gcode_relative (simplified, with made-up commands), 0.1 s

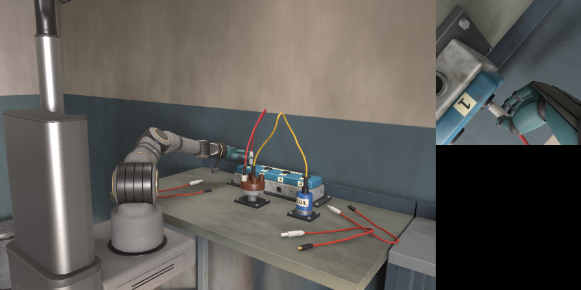R 738 124 123, 50 -85 -15, 86 51 -3, 8, tips 13 29 104, 18 49 105, 3 50 105. Base. Camera -480 -706 463, 76 62 -19, 64 -77 1

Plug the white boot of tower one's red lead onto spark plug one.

G91 G1 X-0.5 Y-0.8 Z-2.1 A0.0 B0.0 C0.0 S0.0
